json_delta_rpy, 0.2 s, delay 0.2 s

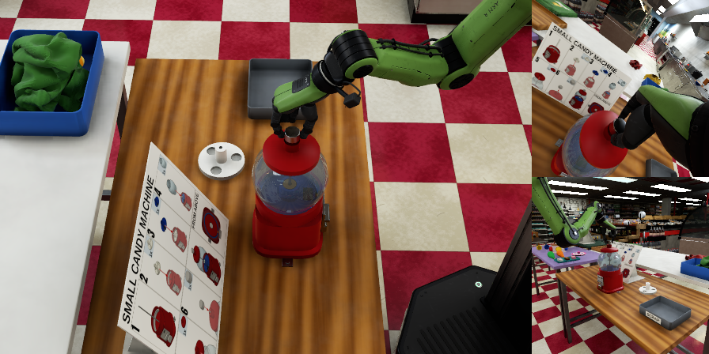R 515 -282 325, 0 0 -100, 88 -47 0, 15, tips 14 26 125, 15 67 126, 7 45 69, -10 41 62. Base. Camera 993 612 1406, -27 -58 -77, -91 42 1

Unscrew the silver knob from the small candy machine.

{"arm": {"grip": 0.00, "thumb": {"thumb_x": -2.7, "thumb_y": 2.4, "thumb_z": 0.8}, "index": {"index_x": 2.9, "index_y": -1.4, "index_z": 0.8}}}
